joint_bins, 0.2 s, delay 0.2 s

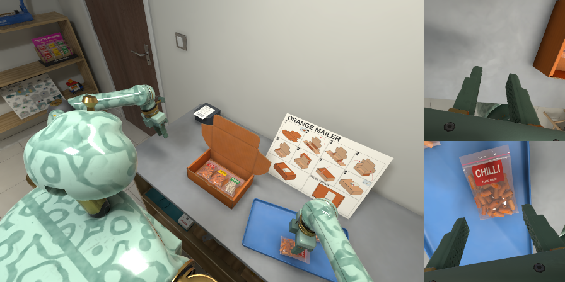R joints 92 71 -93 109 115 -97 139, 445 -373 909, 0 1 -100, -95 -32 -1, 66. L joints 98 65 -85 107 126 -98 70, 489 299 998, 11 -21 -97, -3 -98 21, 30. Torso joints 299. Base. Camera 51 -277 1657, 58 40 -71, 59 -81 2

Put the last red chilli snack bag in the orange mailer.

114 126 127 118 114 146 114 169 128 128 128 128 128 128 128 71 128 128 128 128
